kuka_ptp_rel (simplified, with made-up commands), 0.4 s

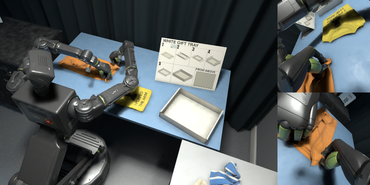R joints 83 29 -69 61 107 -84 -60, 572 -129 817, 1 -1 -100, -2 100 -1, 0, tips 16 32 124, 22 48 125, 4 46 125, -12 47 121, -27 49 109. L joints 101 12 -97 98 -94 48 -158, 425 -128 817, 2 0 -100, -37 93 -1, 0, tips 16 -40 125, 22 -52 126, 8 -52 126, -13 -47 121, -27 -49 109. Torso joints 227. Base. Camera -430 -689 1892, 59 22 -78, 36 -93 1

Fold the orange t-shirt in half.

R: PTP_REL {A1 1.35, A2 -0.24, A3 0.66, A4 -1.42, A5 0.62, A6 -2.13, A7 0.07}
L: PTP_REL {A1 1.23, A2 -0.60, A3 1.22, A4 -0.50, A5 1.49, A6 1.27, A7 -0.16}
